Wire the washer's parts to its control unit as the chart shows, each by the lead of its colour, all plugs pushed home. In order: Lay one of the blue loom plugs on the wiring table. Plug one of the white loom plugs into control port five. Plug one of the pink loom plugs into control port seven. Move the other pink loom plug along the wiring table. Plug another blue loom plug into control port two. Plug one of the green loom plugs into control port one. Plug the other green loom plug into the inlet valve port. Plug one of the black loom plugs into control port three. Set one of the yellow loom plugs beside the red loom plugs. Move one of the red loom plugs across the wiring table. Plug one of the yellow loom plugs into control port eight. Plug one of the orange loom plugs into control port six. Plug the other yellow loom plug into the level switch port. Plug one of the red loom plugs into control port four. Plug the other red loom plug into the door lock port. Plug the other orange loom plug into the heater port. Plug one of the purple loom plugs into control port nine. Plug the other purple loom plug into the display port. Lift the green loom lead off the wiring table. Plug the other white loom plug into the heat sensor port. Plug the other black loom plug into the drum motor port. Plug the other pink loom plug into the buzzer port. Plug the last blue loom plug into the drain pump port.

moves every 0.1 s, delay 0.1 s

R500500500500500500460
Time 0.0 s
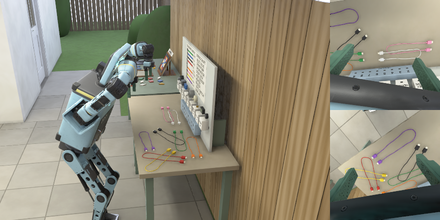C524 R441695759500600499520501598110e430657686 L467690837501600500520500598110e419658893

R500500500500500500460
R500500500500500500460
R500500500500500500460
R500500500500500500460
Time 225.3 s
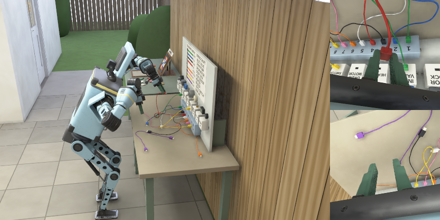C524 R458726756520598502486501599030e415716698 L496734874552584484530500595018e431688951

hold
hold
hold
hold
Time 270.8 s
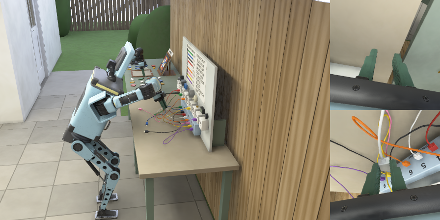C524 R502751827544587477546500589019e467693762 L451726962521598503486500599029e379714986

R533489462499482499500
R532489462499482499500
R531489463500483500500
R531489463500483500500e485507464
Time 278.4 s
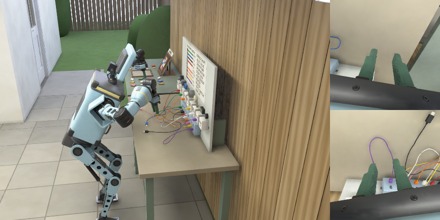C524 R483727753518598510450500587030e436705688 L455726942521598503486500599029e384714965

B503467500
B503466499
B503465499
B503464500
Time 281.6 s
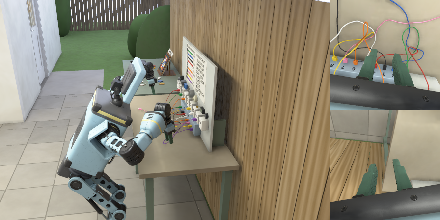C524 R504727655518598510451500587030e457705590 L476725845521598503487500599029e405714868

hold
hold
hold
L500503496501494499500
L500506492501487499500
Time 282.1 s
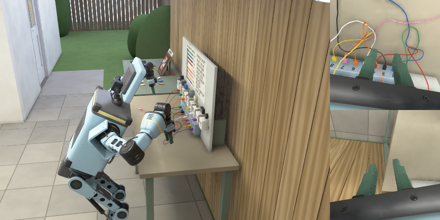C524 R504727655518598510451500587030e457705590 L477726845521598503486500599029e405714868

L499509488501479499500
L499511485502474498500
L499513483503471497500
L499513483503470497500
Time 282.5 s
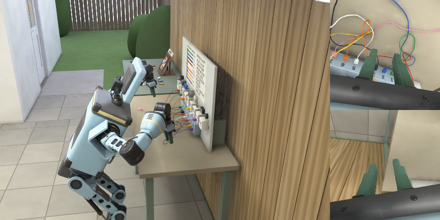C524 R504727655518598510451500587030e457705590 L476730839521597513454498589029e408714868

L498514482502469497500
L498514481502469498500
L498513482502469498500e519489495
L498513482503468498500
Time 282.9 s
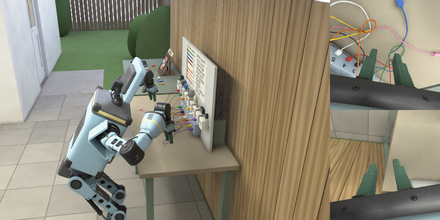C524 R504727655518598510451500587030e457705590 L475736831516596525419498559029e415711867

L496513481503468498500
L496514481503469499500
L496514481503469499500e526489489
L496513481503469500500e525487488
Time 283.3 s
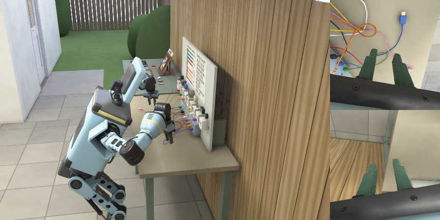C524 R504727655518598510451500587030e457705590 L474742823504594534401499516029e426707863

L496513480503468501500e525487487
L496513480504468501500e523484486
L496513480504469501500e521485486
L496513480503469500500
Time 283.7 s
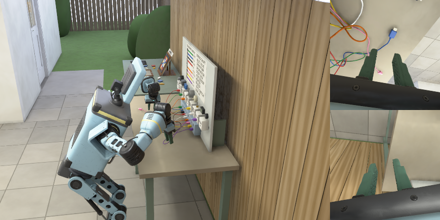C524 R504727655518598510451500587030e457705590 L472748814486592537405498468029e437700856

L496515480503469501500
L496516480503469501500
L497516482503469501500
L497517483502469502500e511502493
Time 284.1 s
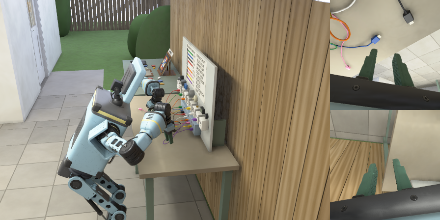C524 R504727655518598510451500587030e457705590 L470754806469590530430499429029e444701852

L497519484502469503500
L497520485502469502500
L497520487501472502500
L498518489501475502500
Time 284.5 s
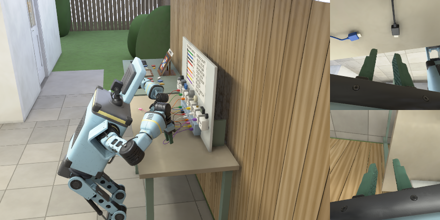C524 R504727655518598510451500587030e457705590 L469763799455588515469500405029e447704851

L499514492501480502500
L500509495500487501500
L500504497500493500500
L500501499500498500500
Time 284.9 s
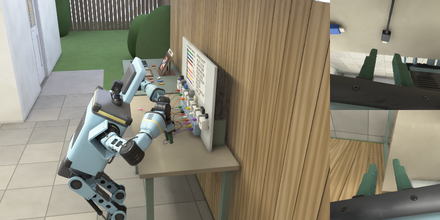C524 R504727655518598510451500587030e457705590 L469768796450587503495500400029e447707852

hold
hold
L496509501e498501502
L492519502e497506504
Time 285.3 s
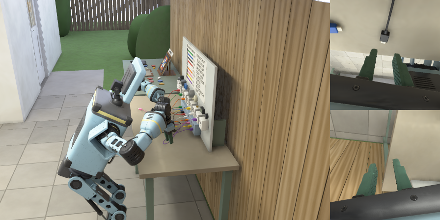C524 R504727655518598510451500587030e457705590 L468770796450586503495500400029e447707852

L489527503500499500500e497509504
L489530503e497512505
L492526502
L495518501
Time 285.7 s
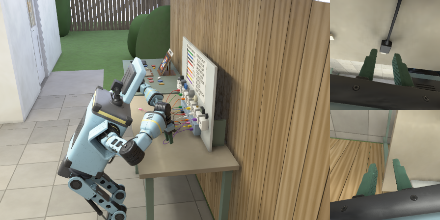C524 R504727655518598510451500587030e457705590 L464781797450586502496500400029e446712854

L498510500
hold
L500500500
hold
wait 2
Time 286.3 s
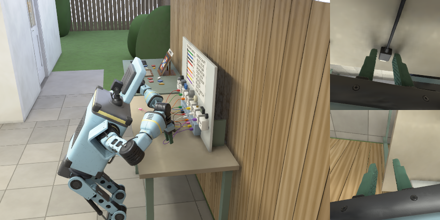C524 R504727655518598510451500587030e457705590 L463784797450587502496500400029e446713854

L500500500500499500470
hold
L500500500500500500500
hold
hold
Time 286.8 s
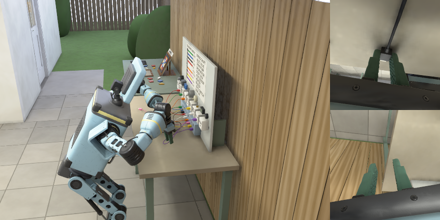C524 R504727655518598510451500587030e457705590 L463784797450587502497500400018e446713854

hold
L497490500500502500500
L494479501500506500500
L489472502500515500500
L486470505500523500500
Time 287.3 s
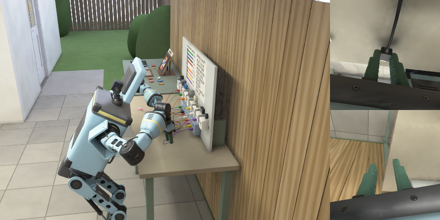C524 R504727655518598510451500587030e457705590 L461778797450587505490500401018e444710855

L491473508500528500500e500484496
L498477511500530501500e503485494
L508480513500530501500e504488494
L516483516500530501500e503492496
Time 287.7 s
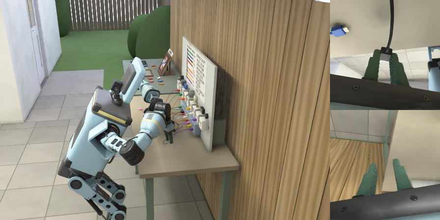C524 R504727655518598510451500587030e457705590 L459767801457587525450500414018e445704853

L523485518500530500500e502487494
L527486518500530500500e500483494
L529486519500530500500e498487496
L530486519500531500500
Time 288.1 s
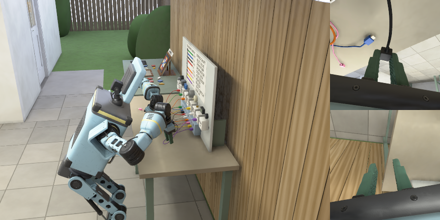C524 R504727655518598510451500587030e457705590 L469760809472587542417500444018e445698851

L530486518500531500500
L530487518500530500500
L530487518500531500500
L530487517500531500500e487497507
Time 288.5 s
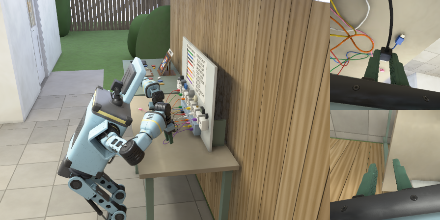C524 R504727655518598510451500587030e457705590 L482754817493587550401500487018e442698853

L530487516500531500500
L531486516500531500500
L530487515499530500500
L530487515499531500500
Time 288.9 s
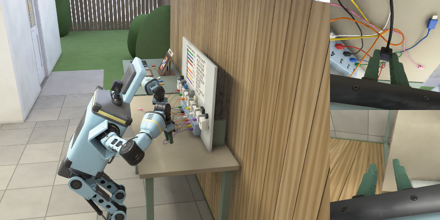C524 R504727655518598510451500587030e457705590 L496748823516586548405500532019e436699856

L530487514500531499500
L530487514500531499500
L530489513500531500500
L531490511500531500500
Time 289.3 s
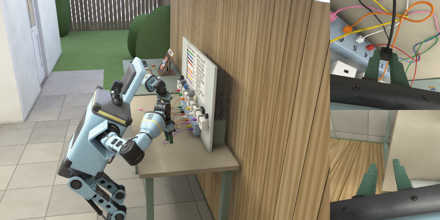C524 R504727655518598510451500587030e457705590 L509742829536587535430500571019e430702860

L532494508500530500500
L533497506500530500500
L533501505500527499500
L533505504499523499500
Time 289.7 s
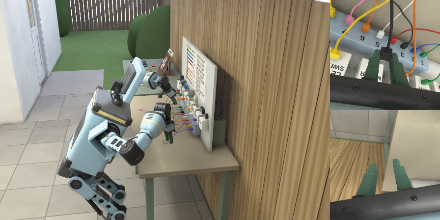C524 R504727655518598510451500587030e457705590 L523740833547587516467500595019e431705861

L527508503500515500500
L519508502500507500500e511499495
L509504500
L502501500
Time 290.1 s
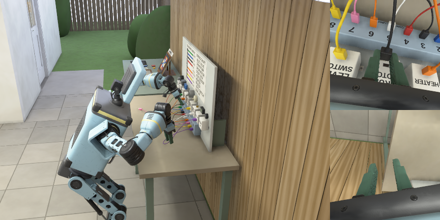C524 R504727655518598510451500587030e457705590 L533743834550587507486501599019e435705859

hold
hold
hold
hold
L501499505
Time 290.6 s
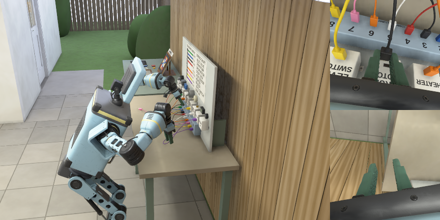C524 R504727655518598510451500587030e457705590 L533743834550587507486501599019e435706859

L503498510
L506498509
L509499504
L509500501
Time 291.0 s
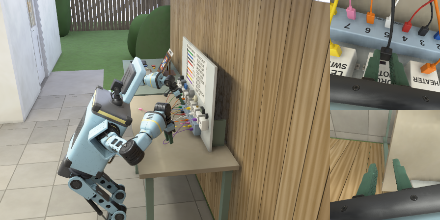C524 R504727655518598510451500587030e457705590 L535742837550587507485501599019e436706858

L509500501
L510500502
L512500502
L514500502
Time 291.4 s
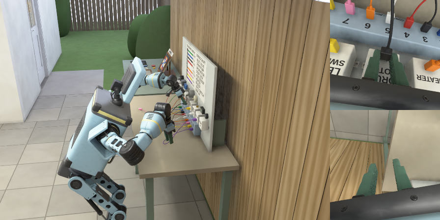C524 R503727655518598510451500587030e457705590 L539742838549587506485501599019e439705856

L514500502
L506499501
L500500500
hold
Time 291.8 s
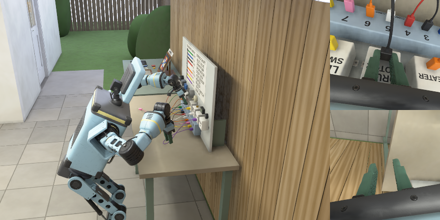C524 R503727655518598510451500587030e457705590 L540742838548587507485501599018e440705856

L500499499
hold
hold
L500499499500500499511
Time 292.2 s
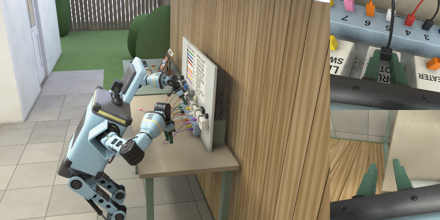C524 R504727655518598510451500587030e457705590 L540742838549587507485501599018e440706856

hold
L500500500
hold
L499500500
L493492500500499500500
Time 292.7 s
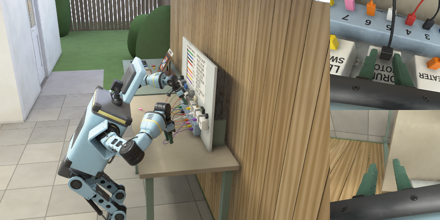C524 R504727655518598510451500587030e457705590 L540742837550586507485501599029e439706857

L484484499500497500500
L470484500500489500500
L458490504500480500500e474494510
L451498513500474501500
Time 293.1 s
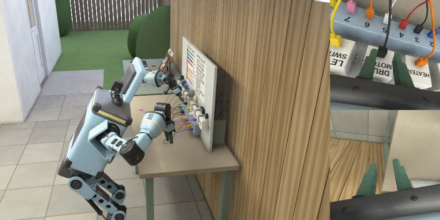C524 R504727655518598510451500587030e457705590 L528736838549586515470501595029e431704860

L449505522500471501500
L451510530500470501500e472517513
L452511534500469501500
L453512535500469501500
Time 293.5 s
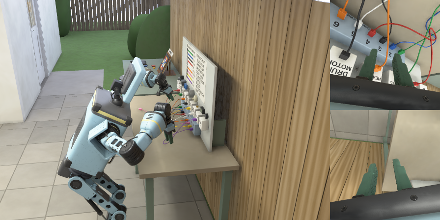C524 R504727655518598510451500587030e457705590 L507739850537587534432501573029e419709865

L452511535501469501500
L453511535501470501500
L453512535500470500500
L453512534500470501500
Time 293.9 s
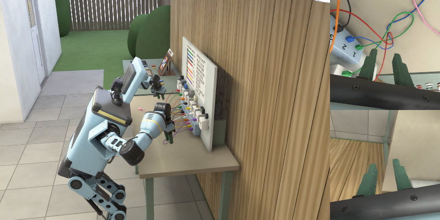C524 R504727655518598510451500587030e457705590 L486744865519587546407501536029e407716868

L454511532500471501500
L460509527500475501500
L466508523501479501500
L471508521501481501500
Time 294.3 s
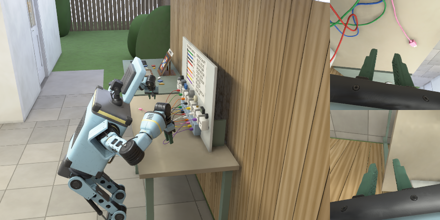C524 R504727655518598510451500587030e457705590 L469748878500587550400500499029e397722869

L479506515500487500500
L488503508500493500500
L494501504500496500500
L495501503500496500500
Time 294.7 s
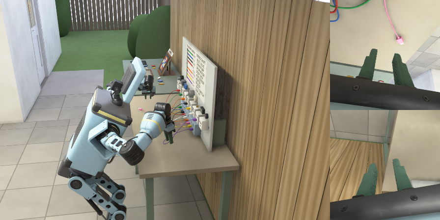C524 R504727655518598510451500587030e457705590 L463750882493587549401501485029e394724869

L495501504500497500500e499500500
L495501504501497501500e499500500
L495501504501497500500e499500500
L496501503500497500500e498501500
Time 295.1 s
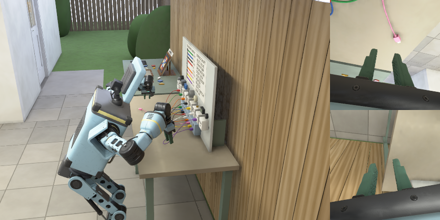C524 R504727655518598510451500587030e457705590 L461751884490586550402500480029e393724869

L495501503500497500500e498500500
L495501503500496500500e498500500
L495501504500496500500e498499500
L495502504500497500500
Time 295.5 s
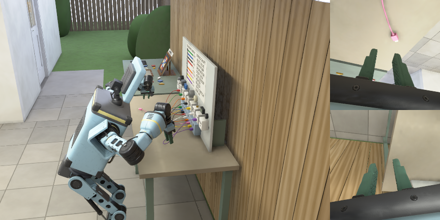C524 R504727655518598510451500587030e457704590 L458751885487586549403500474029e391723869

L495501503500497500500
L495501503500496500500e498499499
L495501504500496500500
L495502504500497500500
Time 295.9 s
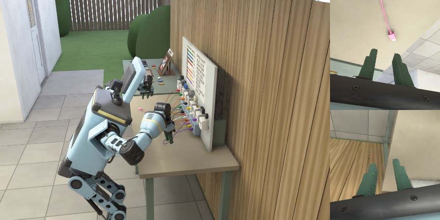C524 R504727655518598510451500587030e457704590 L456752887485586548405500469029e390723869

L495502503500497500500
L493503505500495500500
L486511514500485500500
L481520522500475500500
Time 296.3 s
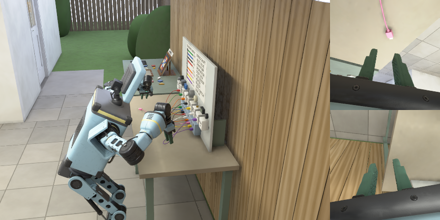C524 R504727655518598510451500587030e457704590 L453754890480587546409501458029e388723869

L486527523500472501500
L496528519501474501500
L504524512501480500500
L507517507500487500500
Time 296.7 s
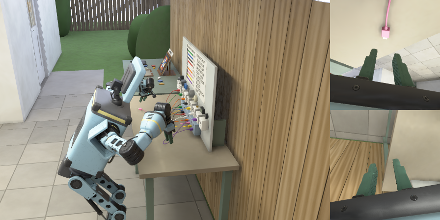C524 R504727655518598510451500587030e457704590 L450765899463586535431500428029e394724869

L504509503500494500500
L501503501
hold
hold
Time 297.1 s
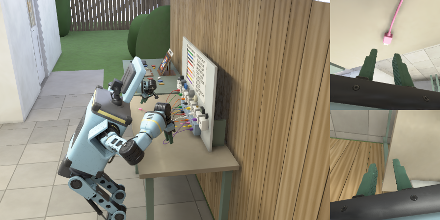C524 R504727655518598510451500587030e457704590 L451768899462586533435500424029e396724869

L496509502500499500500
L492519504
L489527506500498500500
L489529506
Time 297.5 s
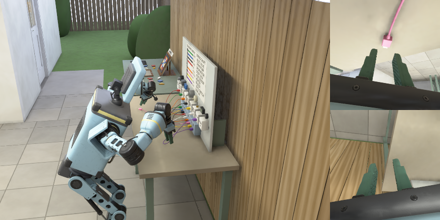C524 R504727655518598510451500587030e457704590 L448775901461586532436500423029e394725869

L492525504
L496518502
L499510501
hold
